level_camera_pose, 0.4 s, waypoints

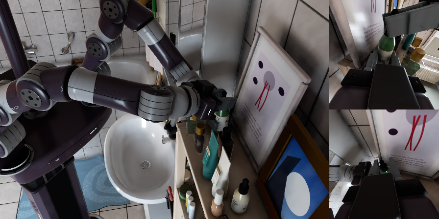R 149 491 604, 75 38 54, 58 0 -81, 30. L 150 569 603, 44 9 -89, -90 0 -44, 35. Camera 2066, 0 66 75, 100 0 0
R537623401575538554558500419030 L537642401544509411410500456035

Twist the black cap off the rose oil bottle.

R537623401587538531533500406030 L537642401544509411410500455020
